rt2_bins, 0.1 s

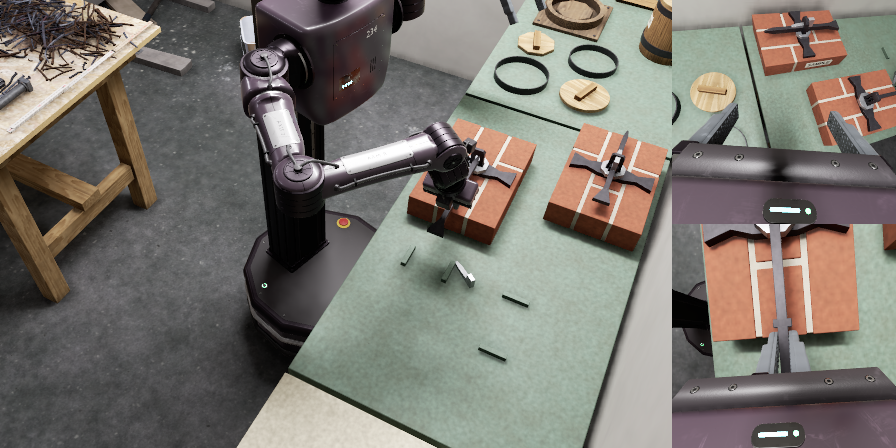R 443 -9 105, -12 41 -91, 96 27 0, 12. L 278 467 307, 66 -11 -74, -5 -99 10, 110. Base. Camera 973 -944 1252, -45 47 -76, 72 69 0

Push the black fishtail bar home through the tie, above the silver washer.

0 126 137 128 128 128 128 255 128 128 128 128 128 128 0 128 128 128
